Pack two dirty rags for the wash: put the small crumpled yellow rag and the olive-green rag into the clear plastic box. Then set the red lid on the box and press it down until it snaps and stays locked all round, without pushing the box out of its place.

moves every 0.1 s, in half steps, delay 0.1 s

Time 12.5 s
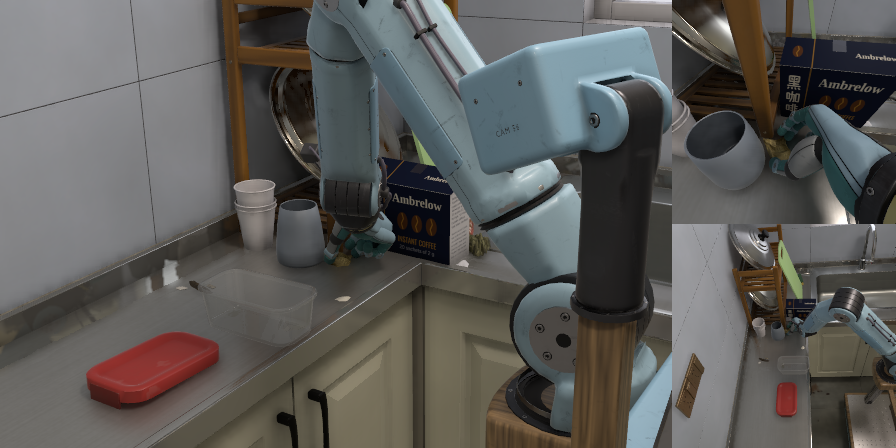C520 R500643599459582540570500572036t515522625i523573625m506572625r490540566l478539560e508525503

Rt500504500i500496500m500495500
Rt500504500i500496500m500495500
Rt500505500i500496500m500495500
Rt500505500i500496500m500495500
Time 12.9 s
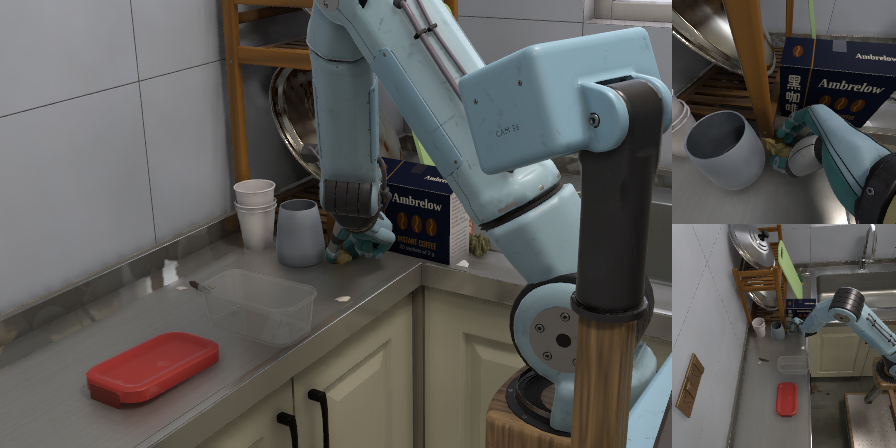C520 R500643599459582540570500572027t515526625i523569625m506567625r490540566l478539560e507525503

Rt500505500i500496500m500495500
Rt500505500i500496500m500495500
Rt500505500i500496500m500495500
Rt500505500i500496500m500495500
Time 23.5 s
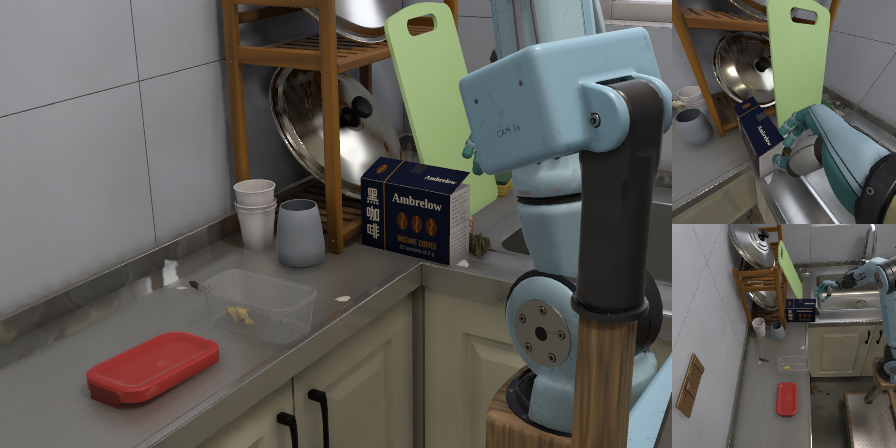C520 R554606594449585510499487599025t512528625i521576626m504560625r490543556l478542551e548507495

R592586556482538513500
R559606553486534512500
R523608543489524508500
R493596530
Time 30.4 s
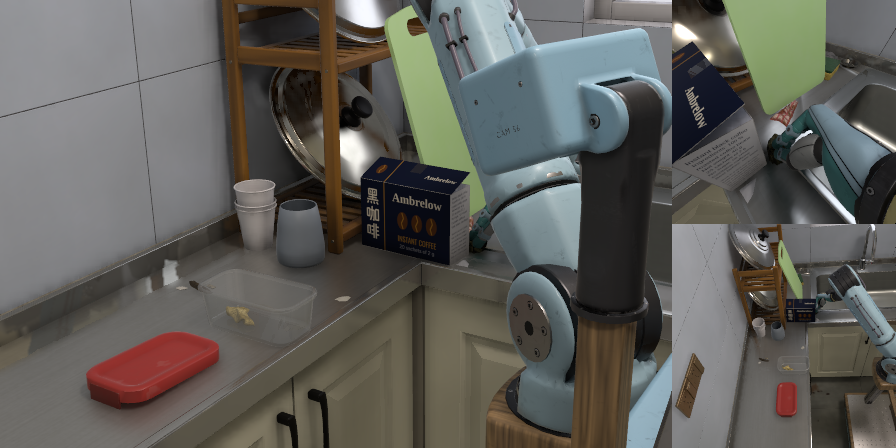C520 R556643610443582504507500600000t513538625i523547625m506551625r490540561l479540555e537534537

R549398476504492497500t504522492i497491496m499491496l500500498
R546384458508486497500t503519493i497492496m499492496r500501497l500501498e535434429
R534384436511478494500i496493497l500501498
R517388416515472493500
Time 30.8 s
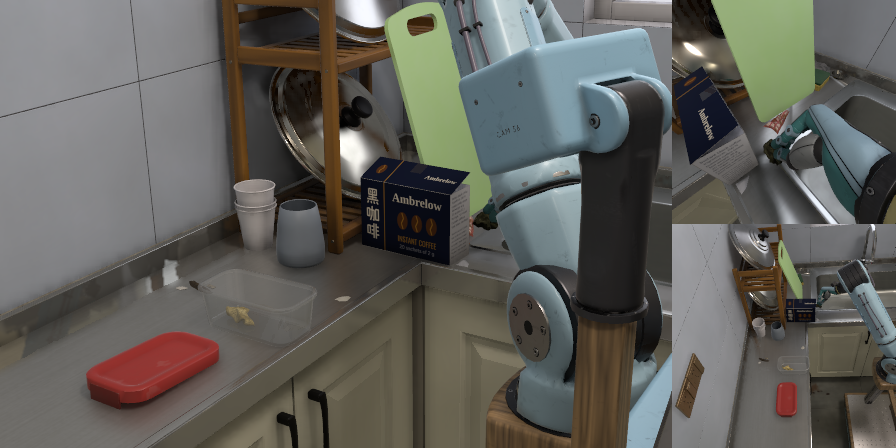C520 R563629607443582504504498600000t513537625i525546624m506551625r490540558l479540553e542526529

R494404404517466493500r500501499l500501499
R469420398521462492500t504523491i496491496m499490495l500501499
R443440398521458491500t504526489i495490495m498488494r499501499
R423458403523458490500t505529487i495488495m498487493r499501499
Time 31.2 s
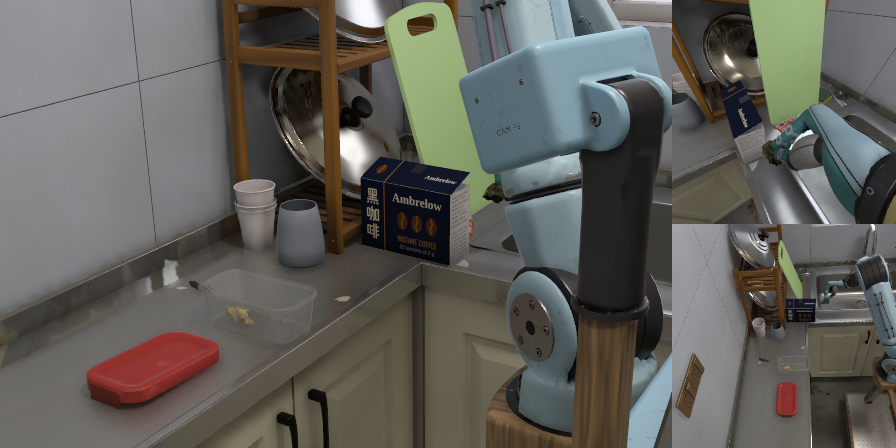C520 R564615595446584502490491599000t513537625i524546624m507551625r490541557l478541552e547514512

R406472408523458490500t506532485i495486493m499485491
R392484412523458490500t509536483i498483492m502485491r500501499
R385492415523458490500t507532485i497485493m501486492
R380496420523458490500t506525490i496489495m501489494r500501499
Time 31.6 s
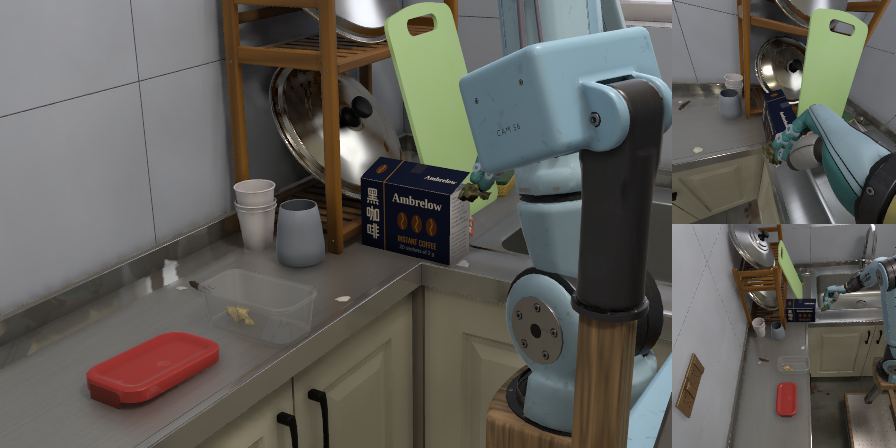C520 R550608579451587501464479591000t512538625i523547625m504551625r490542556l478542551e552507494

R378502423521458491500t505520492i497492496m500491495
R374504425521460491500t505519494i498492497m500491496
R375508427521460491500m498490495
R373510430521462491500t506519494
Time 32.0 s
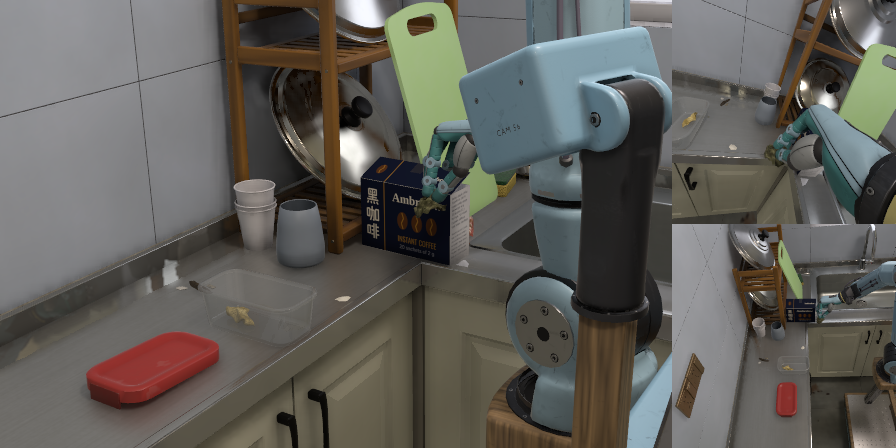C520 R530608567456590501443471577000t510538624i522547625m506552626r490543555l478542551e557504481

R373510432521462492500
R373512432521462492500
R373512432521462492500
R373512432521462491500
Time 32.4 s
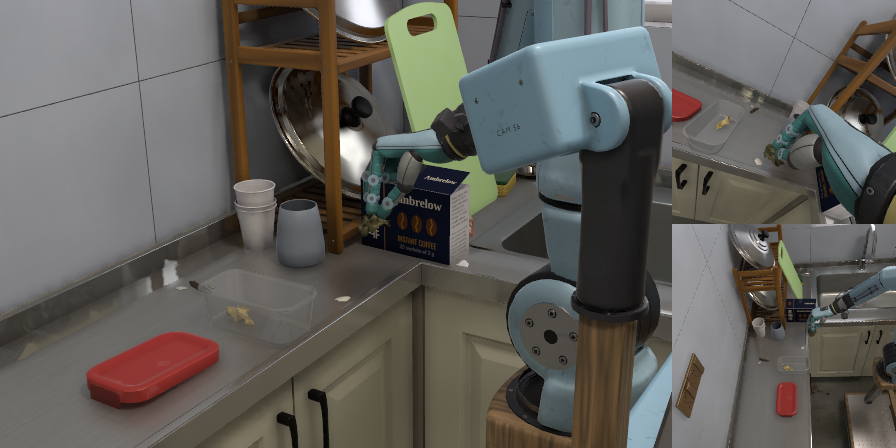C520 R510610556460592503427467560000t511538625i523547625m507553627r490543555l478542551e559503477

R373512432521462491500
R373514432521462491500
R385518442519464493500
R406524459517468493500
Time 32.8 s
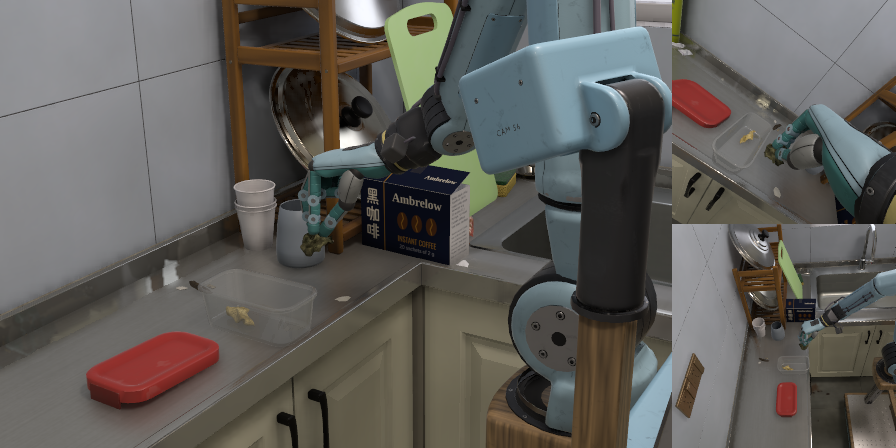C520 R492612547464593505416466542000t511538625i523547625m507553627r490543555l478542551e555503477

R435522476512478496500t506520492i498491496m498489494
R464516488t505519493i498492496
hold
Ri497493497
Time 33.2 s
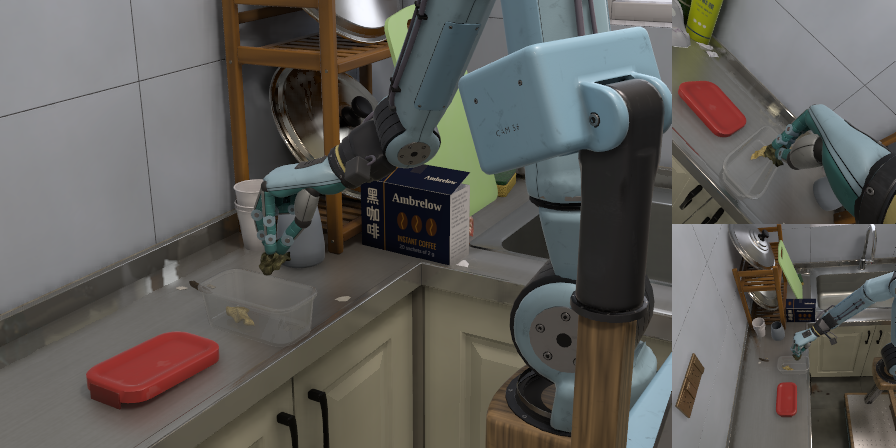C520 R477617541467594508409466524000t512539625i524546624m506552626r490543555l478542551e547504480

hold
hold
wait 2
R504498499
hold
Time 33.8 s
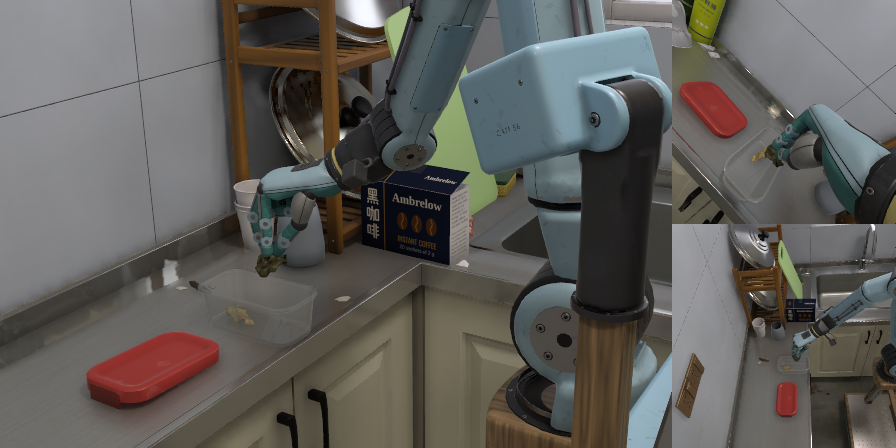C520 R476617541467594508409466523000t511539625i523547624m505552626r490543555l478542551e547505480

hold
R502500500
hold
hold
hold
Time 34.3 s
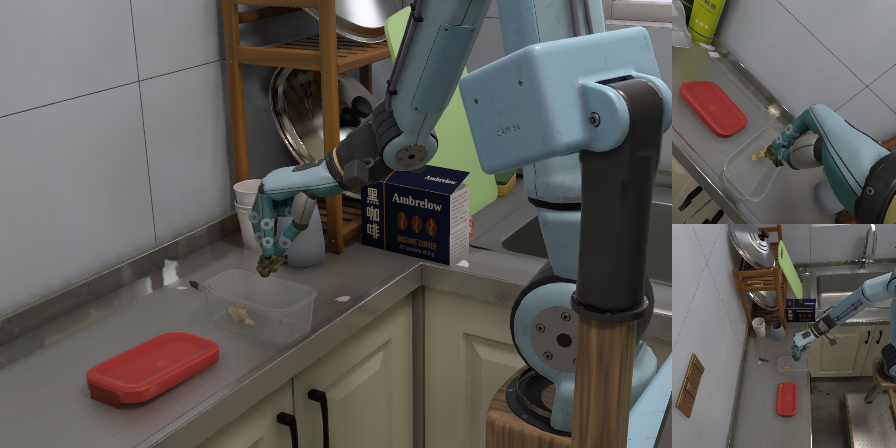C520 R476617541467594508409466523000t511539625i523547624m505552626r490543555l478542551e547505480

R496518501498498490500
R490540502496498478500
R486572502495498472500
R486592502495498472500e407526536
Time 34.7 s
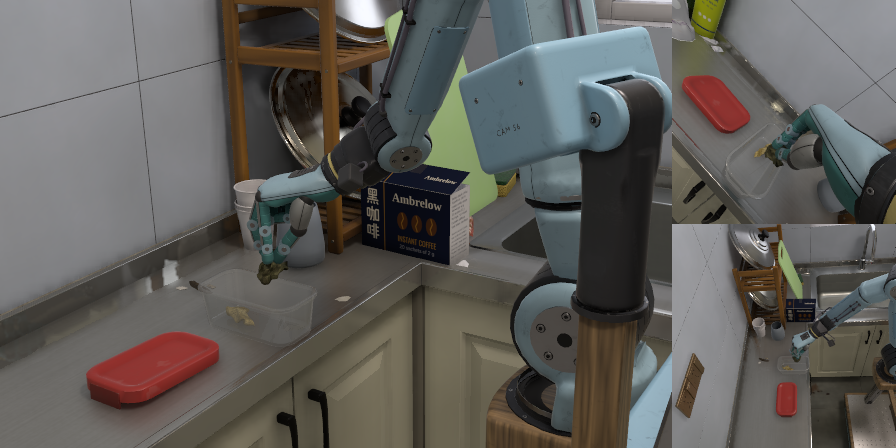C520 R476621541473596506407472523000t511539625i523547624m505552626r490543555l478542551e544505481

R492598499
R496588501
R500558500
R502530500
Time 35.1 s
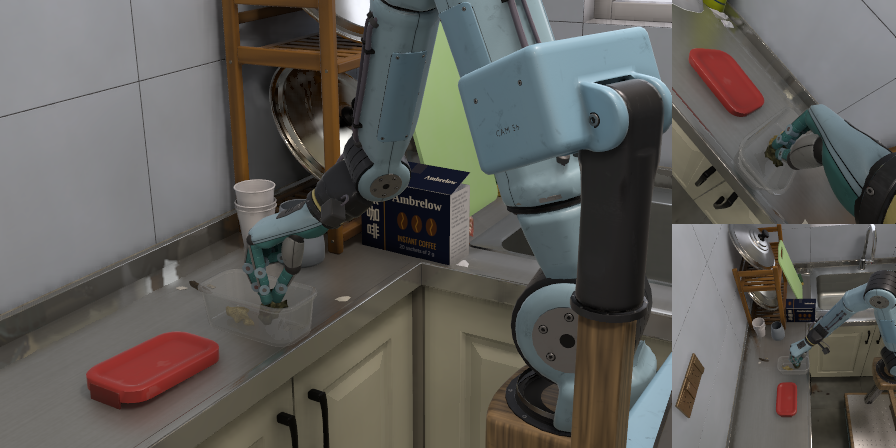C520 R475636541482598504404482523000t511539625i523547624m505552626r490543555l478542551e530510487

hold
hold
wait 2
Rt501487500i500507502m499507500
hold
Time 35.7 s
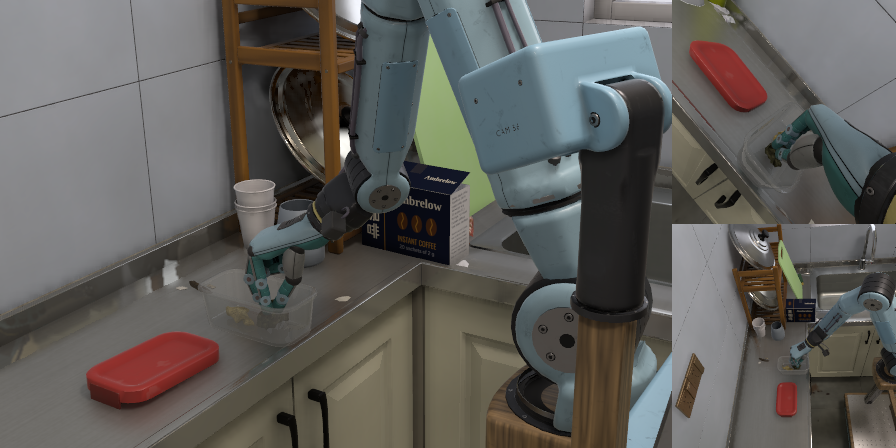C520 R475638541482598504404482523000t511539625i523547624m505552626r490543555l478542551e526511489

Rm499507500
Ri499507501m499507499
Ri498507501m500507499
Ri498507501m500508500
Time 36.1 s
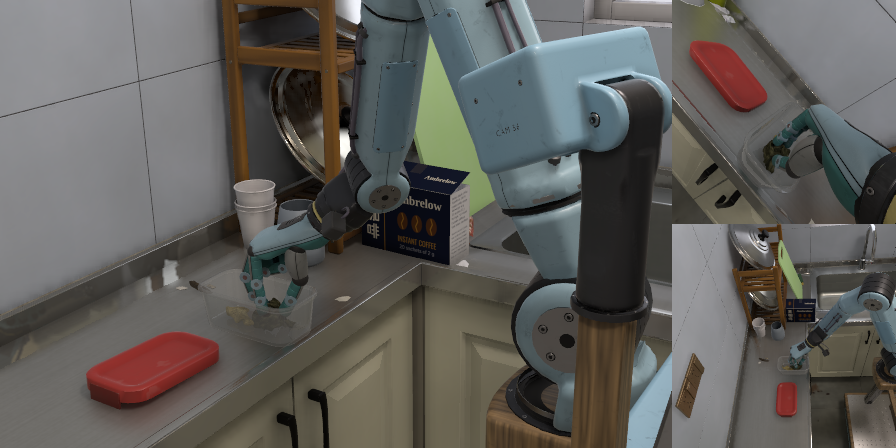C520 R475638541483598504404482523015t512526625i523554626m504560626r490543555l478542551e526511489

Ri498507500
Ri499507500
Ri499507500
Ri500507500
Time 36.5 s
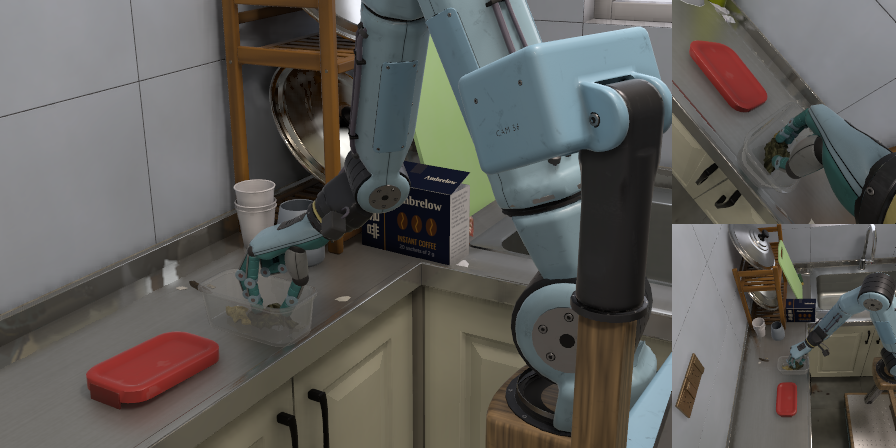C520 R475638541483598504404482523024t512526625i521562627m504567626r490543555l478542551e526511489

Ri500507500
Ri500507500
Ri500507499
Ri500507499
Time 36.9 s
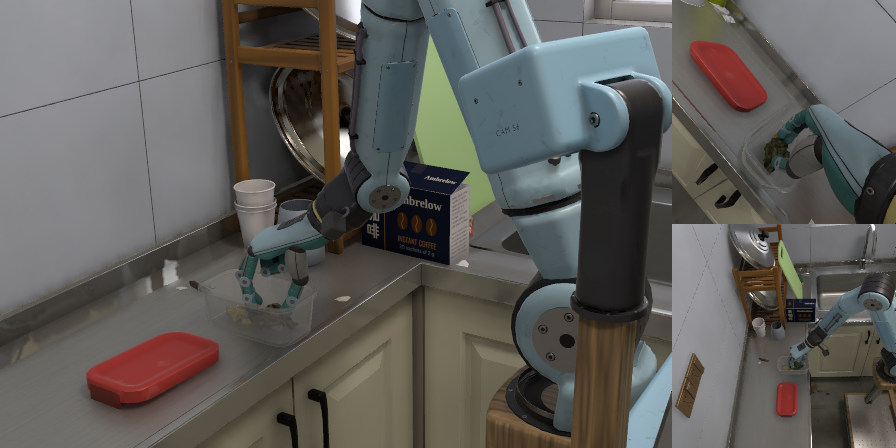C520 R475638541483598504404482523029t512526625i520571627m504568626r490543555l478542551e526511489

R500486498i501506499
R500462498i501505499
R497430496
R495400493500502500500
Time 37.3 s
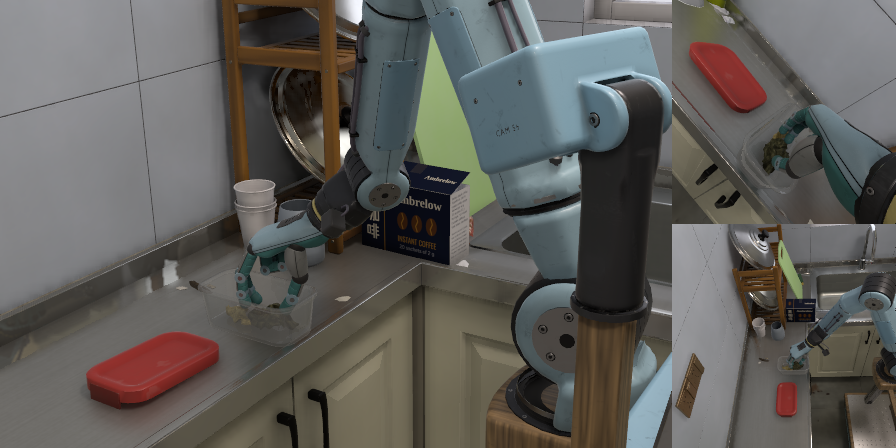C520 R475638541483598504404482523032t512526625i521578626m504568626r490543555l478542551e527511489

R488394486501506504500
R478406475498510514500
R461434458500516524500
R439460437499520531500
